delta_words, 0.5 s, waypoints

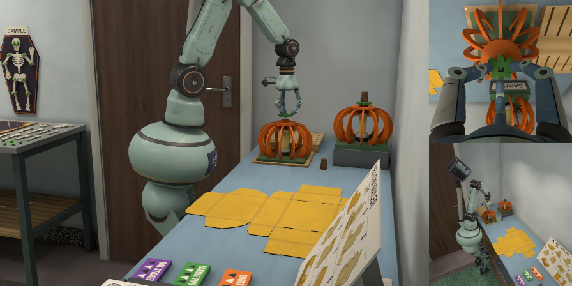R 287 331 1892, 2 100 -2, 76 0 65, 36, tips 0 -24 145, 25 14 145, -23 12 145. Base. Camera 1307, 0 24 97, 100 1 0

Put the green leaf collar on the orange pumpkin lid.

R down 13 close 15t500507497i488494495m511494495 B500500500
